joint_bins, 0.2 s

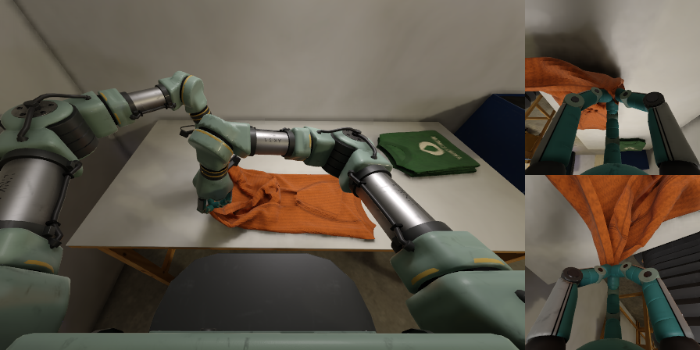R joints 81 -1 -79 104 -136 110 36, 381 144 953, 2 23 -97, -86 -49 -13, 0, tips 0 -8 143, 5 1 141, -6 5 143. L joints 95 30 -98 74 -100 90 45, 600 145 952, 0 -25 -97, 86 49 -13, 0, tips 0 10 144, 6 -5 142, -5 -3 142. Torso joints 357. Base. Head 0 48. Camera 106 2 1389, 67 0 -75, 0 -100 0

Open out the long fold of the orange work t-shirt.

123 124 124 120 126 123 126 19 128 128 128 128 128 128 128 128 128 120 132 131 124 131 121 121 16 128 128 128 128 128 128 128 128 128 128 128 128 128 128 128
